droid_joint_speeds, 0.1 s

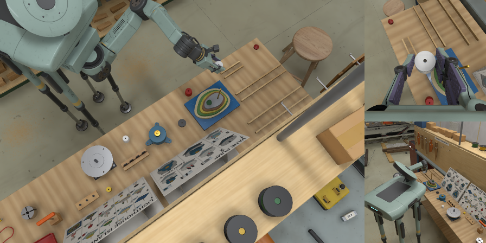R joints -75 112 66 104 100 90 -64, 766 217 238, 54 36 -76, 54 -84 -1, 41. Torso joints 606. Base. Camera 880 -466 1412, -12 29 -95, 91 41 1

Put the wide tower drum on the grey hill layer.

[0.02, 0.00, 0.01, 0.01, 0.01, 0.00, -0.03, 0.73, 0.000, 0.000, 0.000, 0.00]
